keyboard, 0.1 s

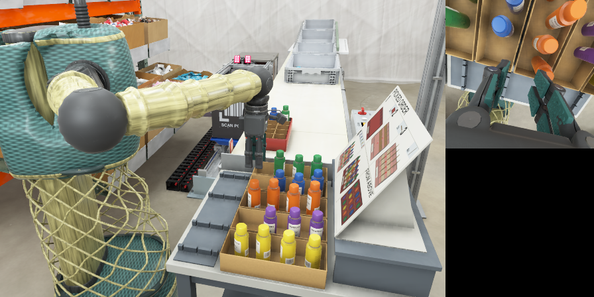R 87 459 942, 0 100 1, -26 1 -96, 42. Base. Camera 631, -1 41 91, 100 2 0

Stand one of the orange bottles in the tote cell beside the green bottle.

> a2 f2 s12
